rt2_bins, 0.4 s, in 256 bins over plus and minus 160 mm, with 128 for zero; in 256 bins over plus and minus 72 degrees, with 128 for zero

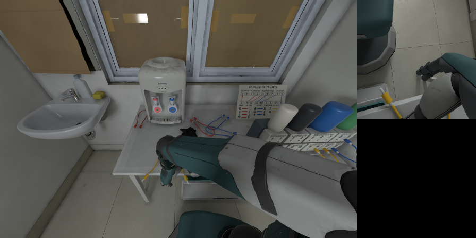R 256 242 841, 48 -36 -80, -61 52 -60, 96, tips 15 -12 123, 21 105 124, 4 106 125. Base. Camera 21 190 1397, 73 15 -66, 20 -98 0

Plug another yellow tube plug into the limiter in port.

0 128 128 128 128 128 128 0 128 128 128 128 128 128 128 128 128 128 128 113
